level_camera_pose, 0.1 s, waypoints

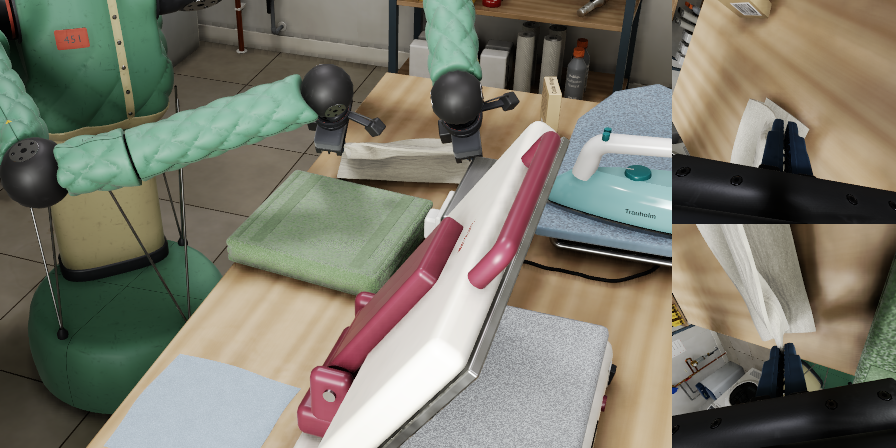R -15 884 1587, 8 81 58, -20 58 -79, 4. L 228 885 1552, 22 80 56, 4 56 -83, 4. Camera 957, -1 56 83, 100 2 0
R496721647508581558480558421004 L557721638522580556504556417004

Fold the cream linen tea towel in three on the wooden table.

R496722646507581558481558421003 L557722637522581555504555417006
